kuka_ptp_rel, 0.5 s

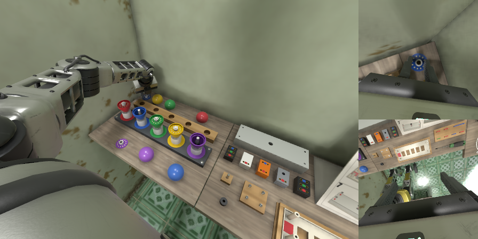R joints 13 124 20 122 -44 97 -143, 265 -305 1211, 0 0 -100, 0 -100 0, 110. L joints 71 49 -92 44 -111 57 -115, 557 559 838, 21 37 -91, 87 -50 0, 30. Torso joints 443. Base. Head 33 46. Camera 108 44 1317, 58 38 -72, 55 -84 0

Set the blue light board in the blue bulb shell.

R: PTP_REL {A1 0.11, A2 -0.06, A3 -0.04, A4 0.05, A5 -0.01, A6 0.05, A7 0.02}
L: PTP_REL {A1 2.20, A2 3.37, A3 -0.51, A4 6.81, A5 -1.58, A6 3.03, A7 3.48}
L: GRIP(11.4)
